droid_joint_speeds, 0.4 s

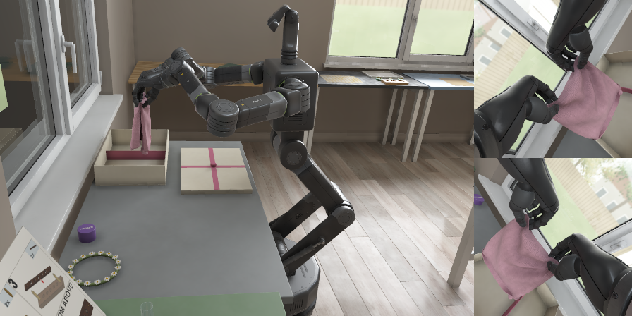R joints 77 25 -57 100 39 -76 31, 591 -44 332, 37 1 -93, 82 47 33, 1, tips 17 44 122, 21 61 126, 4 59 125, -13 55 122, -28 56 109. L joints 86 34 -69 102 47 -68 36, 589 69 332, 37 0 -93, -82 47 -33, 3, tips 16 -42 122, 20 -60 125, 4 -59 125, -13 -55 122, -28 -56 109. Torso joints 295. Base. Camera 423 1631 812, -13 -90 -41, -99 11 5

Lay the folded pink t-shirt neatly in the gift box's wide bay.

[0.00, 0.00, 0.00, 0.00, 0.00, 0.00, 0.00, 1.00, 0.000, 0.000, 0.000, 0.000, 0.000, 0.000, 0.000, 0.000, 0.000, 0.000, 0.000, 0.000, 0.000, 0.000, 0.000, 0.00, 0.00, 0.00, 0.00, 0.00, 0.00, 0.00, 1.00, 0.000, 0.000, 0.000, 0.000, 0.000, 0.000, 0.000, 0.000, 0.000, 0.000, 0.000, 0.000, 0.000, 0.000, 0.000, 0.000, -0.001, -0.082, -0.008]
